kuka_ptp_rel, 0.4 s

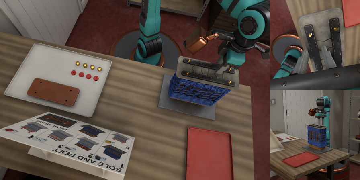R joints -30 -14 105 0 89 130, 448 227 264, 0 0 -100, 99 -17 0, 34. Base. Camera 823 -96 826, -41 2 -91, -6 100 5

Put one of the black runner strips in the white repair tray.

PTP_REL {A1 0.08, A2 -0.01, A3 0.12, A4 0.00, A5 -0.12, A6 -0.07}
